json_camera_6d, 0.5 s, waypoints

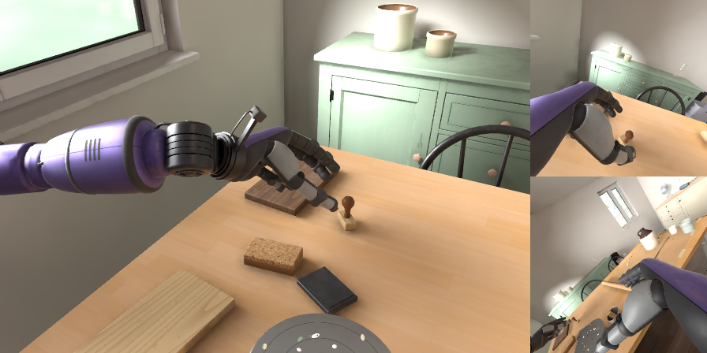R 130 307 201, -6 -27 96, 100 -6 5, 168, tips 26 -18 216, 37 182 218, 7 183 219, -22 184 213, -49 181 180. L 136 17 975, 81 54 24, -10 53 -85, 106, tips 27 -16 217, 41 -148 220, 11 -148 219, -17 -71 115, -37 -68 104. Camera 632, -3 -85 -52
{"right": {"position": [0.130, 0.307, 0.201], "rotation": [-0.042, -0.962, -0.270, 0.997, -0.058, 0.050], "gripper": 0.168, "thumb": [0.026, -0.018, 0.216], "index": [0.037, 0.182, 0.218], "middle": [0.007, 0.183, 0.219], "ring": [-0.022, 0.184, 0.213], "little": [-0.049, 0.181, 0.180]}, "left": {"position": [0.136, 0.017, 0.975], "rotation": [0.585, -0.658, -0.475, -0.096, 0.525, -0.846], "gripper": 0.106, "thumb": [0.027, -0.016, 0.217], "index": [0.041, -0.148, 0.220], "middle": [0.011, -0.148, 0.219], "ring": [-0.017, -0.071, 0.115], "little": [-0.037, -0.068, 0.104]}}

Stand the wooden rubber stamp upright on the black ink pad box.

{"right": {"position": [0.131, 0.307, 0.201], "rotation": [-0.043, -0.962, -0.270, 0.997, -0.058, 0.049], "gripper": 0.168, "thumb": [0.026, -0.018, 0.216], "index": [0.037, 0.182, 0.218], "middle": [0.007, 0.183, 0.219], "ring": [-0.022, 0.184, 0.213], "little": [-0.049, 0.181, 0.180]}, "left": {"position": [0.143, 0.027, 0.975], "rotation": [0.585, -0.657, -0.475, -0.096, 0.525, -0.846], "gripper": 0.081, "thumb": [0.027, -0.029, 0.217], "index": [0.041, -0.136, 0.220], "middle": [0.011, -0.136, 0.219], "ring": [-0.017, -0.071, 0.116], "little": [-0.037, -0.068, 0.104]}}
